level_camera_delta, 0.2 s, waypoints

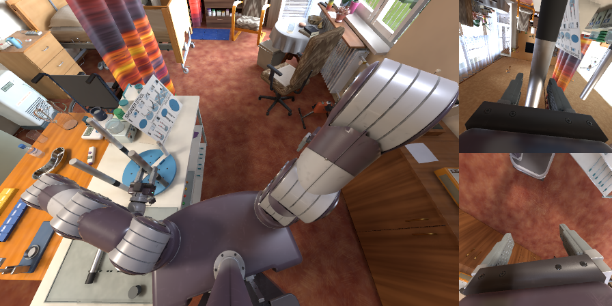R 331 536 300, 0 100 -1, -74 1 67, 94. L -383 669 298, 6 -6 100, -100 -1 6, 50. Base. Camera 930, 0 87 50, 100 0 0

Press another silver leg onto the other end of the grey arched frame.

R500500500 L499439501501501500500 B500500500
